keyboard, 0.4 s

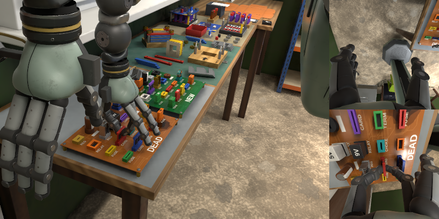R -73 433 626, 8 100 -4, 92 -9 -38, 0, tips 0 -9 144, 23 85 142, 0 7 146, -23 84 143. L -111 255 326, 0 100 0, 36 0 93, 126, tips 0 76 145, 23 -74 147, 0 -74 147, -23 -74 147. Base. Camera 471, 4 51 86, 100 -8 0

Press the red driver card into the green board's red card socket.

R> a1 r8 w1 index 0 -5 2 ring 0 -4 2
